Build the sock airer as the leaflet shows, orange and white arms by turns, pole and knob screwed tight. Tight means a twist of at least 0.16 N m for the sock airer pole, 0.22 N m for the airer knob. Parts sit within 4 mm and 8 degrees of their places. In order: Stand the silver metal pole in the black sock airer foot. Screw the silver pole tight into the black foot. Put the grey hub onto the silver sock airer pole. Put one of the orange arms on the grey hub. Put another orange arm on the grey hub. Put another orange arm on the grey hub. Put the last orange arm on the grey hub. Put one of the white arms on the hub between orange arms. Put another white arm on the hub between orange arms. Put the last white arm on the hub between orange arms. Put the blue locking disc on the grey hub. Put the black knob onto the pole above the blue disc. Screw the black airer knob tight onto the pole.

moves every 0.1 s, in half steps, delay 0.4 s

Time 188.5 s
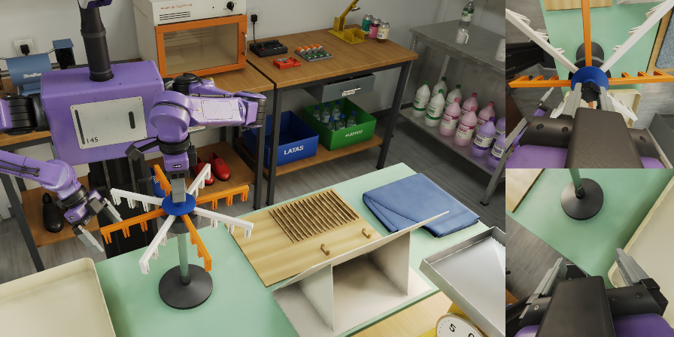C537 R412721462553583483468501405094e310635461 L463666446500600500524500403031e503646512

L500500500
hold
L496500502502492500500
L496500502502452500500
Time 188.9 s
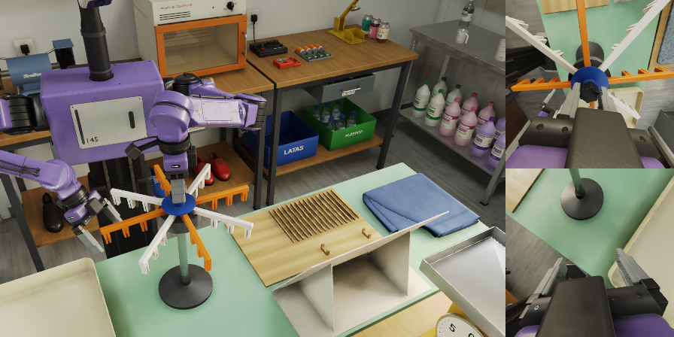C537 R412721462553583483468501405094e310635461 L463666446500600500519499402036e503647512

L498500502500408500500
L500500500500376500500
L500498502500366500500e502456520
L500498502500364500500
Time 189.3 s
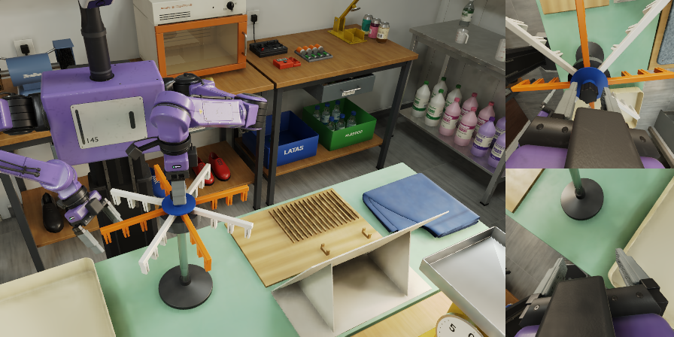C537 R412721462553583483468501405094e310635460 L464667446500600500520500402046e503646512

L498500502500364498500
L498500500500364498500e492454517
L498500500500364500500
L498498498500364500500
